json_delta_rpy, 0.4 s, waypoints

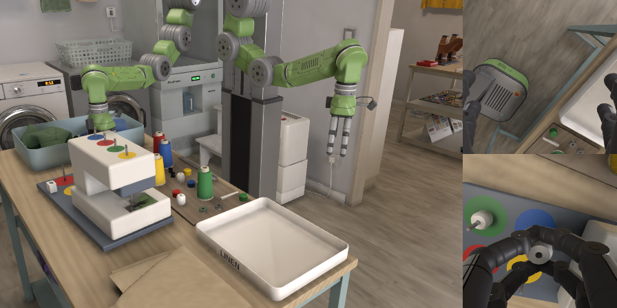R 547 19 893, -1 0 -100, -36 93 0, 0, tips 20 -4 145, 18 2 144, -18 3 144, -18 -3 145. L 48 587 998, 0 0 -100, 84 55 0, 126, tips 18 74 147, 18 -74 147, -18 -74 147, -18 74 147. Base. Camera 983 1244 1422, -58 -72 -39, -78 62 1

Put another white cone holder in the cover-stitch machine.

{"right": {"position": {"x": 15.9, "y": -2.5, "z": -11.1}, "rotation": {"roll": 0.1, "pitch": -0.7, "yaw": 0.0}, "thumb": {"thumb_x": -1.0, "thumb_y": 8.9, "thumb_z": -5.0}, "index": {"index_x": 0.0, "index_y": -14.9, "index_z": -8.0}, "middle": {"middle_x": 0.0, "middle_y": -14.1, "middle_z": -7.7}, "ring": {"ring_x": 0.0, "ring_y": 15.3, "ring_z": -8.2}}, "left": {"position": {"x": -0.8, "y": 0.1, "z": -0.1}, "rotation": {"roll": -0.1, "pitch": -0.1, "yaw": 0.0}}, "base": {"forward": 0.1, "left": -0.2, "turn_left": 0.0}}
